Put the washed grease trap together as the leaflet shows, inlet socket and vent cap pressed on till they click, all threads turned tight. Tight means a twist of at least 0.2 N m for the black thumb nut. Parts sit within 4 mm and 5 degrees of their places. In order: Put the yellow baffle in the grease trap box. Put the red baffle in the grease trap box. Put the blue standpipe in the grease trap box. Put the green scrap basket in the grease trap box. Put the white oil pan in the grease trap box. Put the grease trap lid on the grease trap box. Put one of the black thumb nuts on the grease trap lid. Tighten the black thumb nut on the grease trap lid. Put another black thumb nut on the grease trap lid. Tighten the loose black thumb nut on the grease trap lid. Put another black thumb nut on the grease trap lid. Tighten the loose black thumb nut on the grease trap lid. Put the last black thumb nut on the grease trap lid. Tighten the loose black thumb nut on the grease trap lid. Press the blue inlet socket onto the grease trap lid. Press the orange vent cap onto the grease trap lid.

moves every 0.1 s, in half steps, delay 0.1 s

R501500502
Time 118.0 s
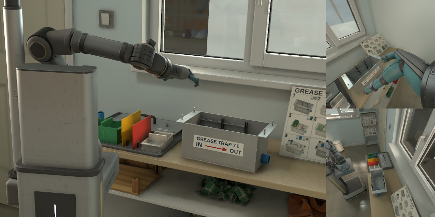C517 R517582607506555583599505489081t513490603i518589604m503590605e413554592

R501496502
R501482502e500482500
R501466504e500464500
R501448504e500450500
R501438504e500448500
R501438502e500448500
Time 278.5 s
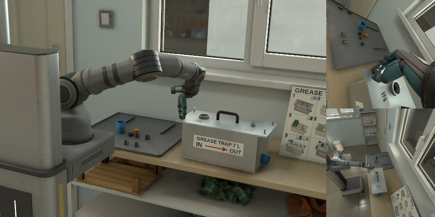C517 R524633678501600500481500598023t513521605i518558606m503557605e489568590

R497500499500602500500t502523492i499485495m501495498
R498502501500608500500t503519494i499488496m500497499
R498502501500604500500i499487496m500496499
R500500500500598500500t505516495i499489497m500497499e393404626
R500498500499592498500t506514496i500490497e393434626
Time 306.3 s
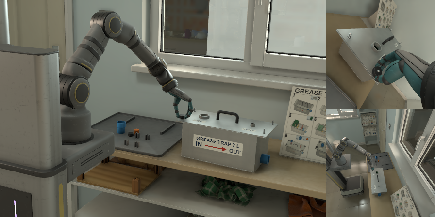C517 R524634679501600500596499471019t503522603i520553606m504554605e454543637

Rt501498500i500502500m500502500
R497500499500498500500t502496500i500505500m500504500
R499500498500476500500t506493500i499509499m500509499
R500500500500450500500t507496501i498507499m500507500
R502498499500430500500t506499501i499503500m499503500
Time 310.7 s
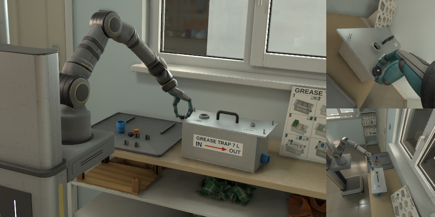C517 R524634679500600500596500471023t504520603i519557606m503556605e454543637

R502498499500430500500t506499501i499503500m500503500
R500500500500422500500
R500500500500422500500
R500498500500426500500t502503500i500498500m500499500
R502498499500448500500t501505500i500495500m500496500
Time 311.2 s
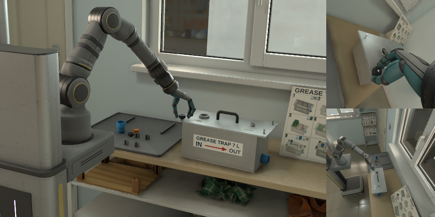C517 R524634679500600499598500519032t511517604i518562605m503562605e454538630

R502498499500472500500t501505500i500495500
R500500500t500504500i500495500m500496500
R500500500501500502500t500499500i500495500m500496500
Ri500495500m500496500
Ri500499500m500496501
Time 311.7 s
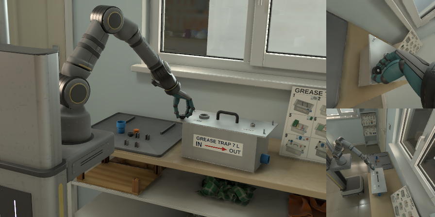C517 R524634679500600499591500542024t512520604i518556606m503557605e456537625

Ri500500499m500496500
Rm500495500
Rt501513497i499490497m500496498
R500500500500502500500t502525492i499482494m500493496
R500500500500516500500t504534485i499475490m501489494
R500498500500530500500t503528489i499479492m501491496
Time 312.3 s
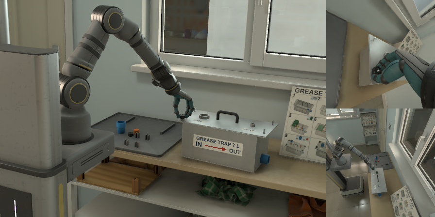C517 R524634679500600500591500541020t513521604i518554605m503553605e456537625

R500498500500542500500t502525491i499482493m501492497
R499498498500546500500t503526490i500481492
R499500498499546498500t505530488i499479491m500489495
R501500497499546498500t508533485i498477490m500488494
R500498500500546500500
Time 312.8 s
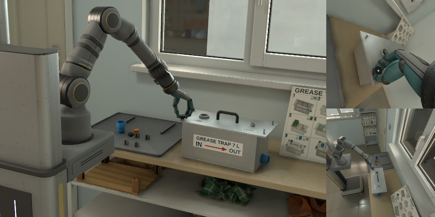C517 R524634679500600500599500513017t509522604i522551605m504553605e453539631

R501498502500546500500t509526490i492484493m501490496e504516520
R501498497498546501500
R500500496498546501500t514529488i497480491m501488495
R499498494500534500500t515533485i499478490m501486494
R498500501500518500500t514535483i498476488m501489495
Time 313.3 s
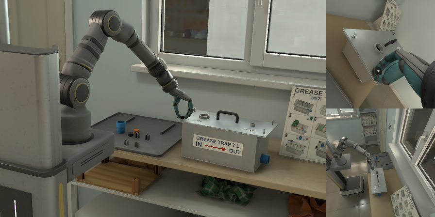C517 R524634679500600499598500478017t506523603i519552605m503552605e453542636

Ri493476488m501491496
Rt515534483
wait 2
Rt510520493i497485494m500495497
Rt501502500i500498500m500499500
Rt500499500i500501500m500501500
Rt500498500i500501500m500501500
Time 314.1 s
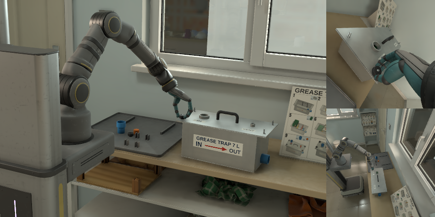C517 R524634679500600499596499471018t506522603i520554606m503552605e454543637

Rt501498500i500502500m500502500
R501500502t501498500i500502500m500502500
Rt503493500i499508499m501508500
Rt505494501i498507500m501510500
Rt505497501i498505500
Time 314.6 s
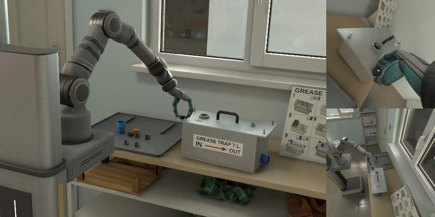C517 R524634679500600499596500471029t507517603i520559605m503558605e454543637

Rm500503500
R500490500t502501500
R500472500i499500500m500499500
R500452500t501500500
R502440499
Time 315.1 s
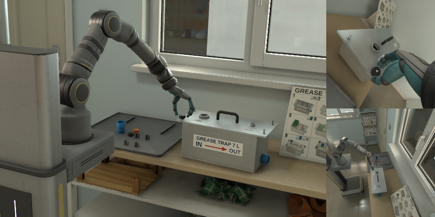C517 R524631679500600499596500471034t512516604i518562606m504563605e453543636

R500446500
R500464500
hold
hold
hold
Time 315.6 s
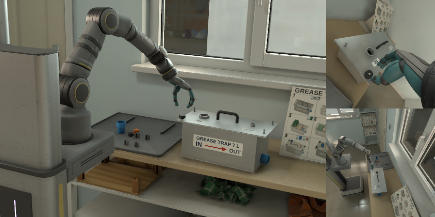C517 R524623679500600499596500471034t512516604i518562606m504563605e451539633

R494492502504492498500t500499500i500501500m500501500
R486486508506484498500
R481480511507478497500
R481482511506478498500
R484486509506480498500
R485492506506482498500
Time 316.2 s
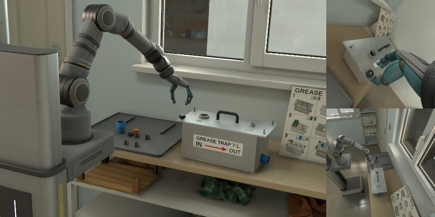C517 R521620681502600503598499482036t512515604i518563606m504564605e449536630

R481498511507478497500
R475500513509472496500
R470502517511464495500
R469502520513460494500
R473502523513460494500
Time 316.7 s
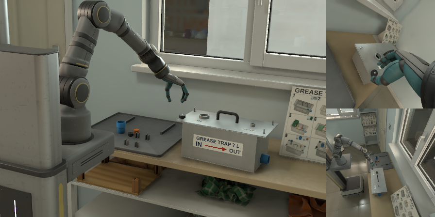C517 R516619684504600509600496501036t512515604i518563606m504564605e445533625

R476504521512464493500
R481504517510472493500
R487504514507478497500
R492504517507482497500
R498504520507482495500
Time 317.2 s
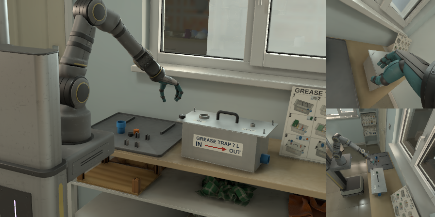C517 R511620689505598519596490526036t512515604i518563606m504564605e443531622

R498504525508478494500
R498508525507476495500e509504507
R496510526507474495500e532504493
R495508528508474494500
R494506531511472491500
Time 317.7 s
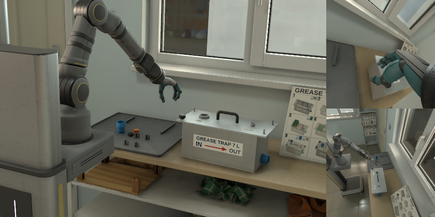C517 R510622694505597524590485541036t512515604i518563606m504564605e444532624

R491506534514470492500
R485510541518466490500e588524456
R478512551524464490500e603540451
R462516564532468493500e622564450
R446520577538476497500e636598452
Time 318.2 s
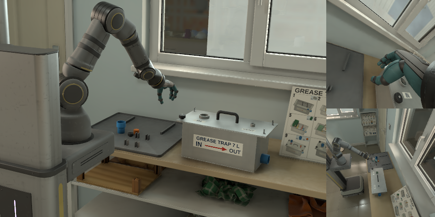C517 R508624702505594535577474559036t512515604i518563606m504564605e460536616

R429524583539486505500e636626466
R417526581535494511500e626656479
R404528571525500518500e591646504
R392530564513502520500e549612538
R384534554505504522500e515570561
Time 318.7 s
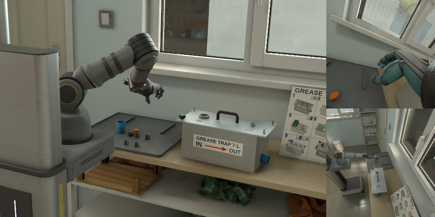C517 R492629720497581558572461558036t512515604i518563606m504564605e487562610

R376534545499504522500e495540574
R375532528489504520500
R373530513481502517500
R376530499471498508500e455476574
R384528489466494502500
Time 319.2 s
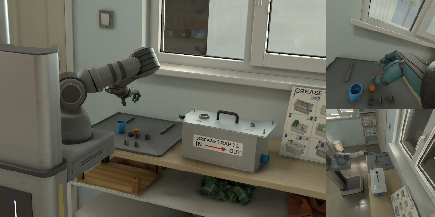C517 R465636729486582556579475556036t512515604i518563606m504564605e486571625

R409522485467490494500
R436516488475488491500
R463510494483486492500
R477506501488486492500
R478506509490482491500
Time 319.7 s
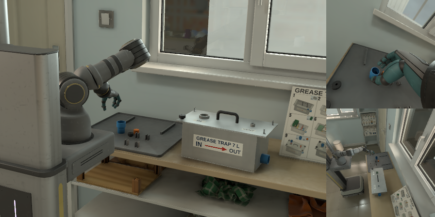C517 R446641727485592537574486566036t512515604i518563606m504564605e478567636

R474506515491476489500
R467510520489468485500
R465512524487464484500
R463514525487460484500
R461514525487460484500
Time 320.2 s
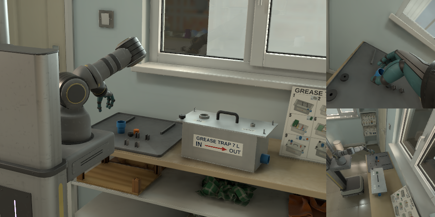C517 R439643730488596526558486580036t512515604i518563606m504564605e474566641

R462514523487458484500
R462516523485458485500
R462520523486458487500
R463524525486458488500
R462528523488458488500
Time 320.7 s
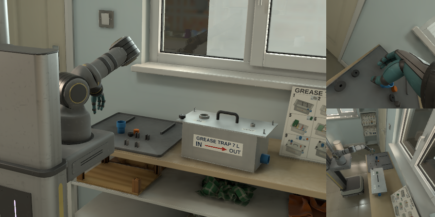C517 R431647735494599511528491595036t512515604i518563606m504564605e468567647

R466532521489460489500e480532528
R472534516490466491500
R481530512491474495500
R490520507494484496500
hold
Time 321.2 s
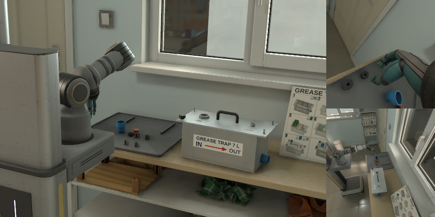C517 R424655740500600501500499600036t512515604i518563606m504564605e464573653

hold
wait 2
R500502500
R500518500
R502540499501500502500
R502558499
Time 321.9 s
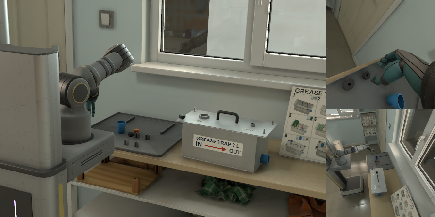C517 R423657740501600500497500600036t512515604i518563606m504564605e463574654

R502566499
R502558499
R502544499
R502524499
hold
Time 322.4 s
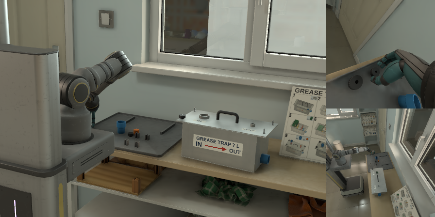C517 R423669740500600500497500600036t512515604i518563606m504564605e462581656

R500502500
Rt501503500i500497500m500498500
Rt501505500i500494500m500495500
hold
Rt500504500i500494500m500495500
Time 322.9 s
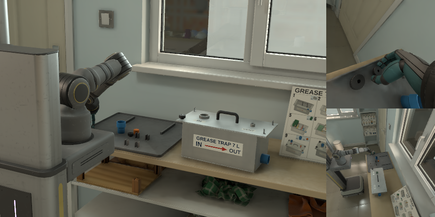C517 R423671740500600500497500600029t513518604i518559606m504561605e461582657

Rt500503500i500494500m500495500
Rt500503500i500494500m500495500
Rt500499500i500499499m500495500
Ri500500499m500495500
Rm500497500
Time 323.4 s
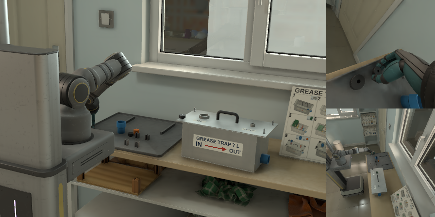C517 R423671740500600500497500600023t513519605i518555605m504554605e461582657

Rt500509498i500494499m500500499
Rt501515497i500490498m500499499
Rt500510498i500493499m500499499
Rt501510498i499493498m500497499
Rt501511498i499491498
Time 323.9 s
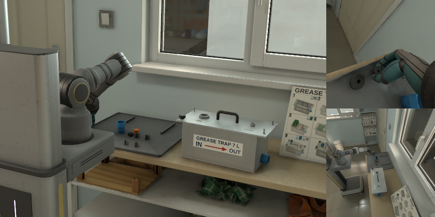C517 R423671740500600500497500600021t512521604i518554606m504554605e461582657

Rt502512497i499491497m500496498
hold
hold
R504482498503492501500m500497499
R508466499507482501500
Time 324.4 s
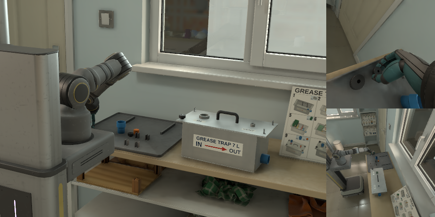C517 R423671740500600500497500600020t513521604i518553605m503553605e461582657

R514454498510470502500e531474476
R521454498512464502500t501514497i499490497
R528456499513458501500
R534460498515458500500
R541462500517458499500t502515496i500489496m500496499e547504462
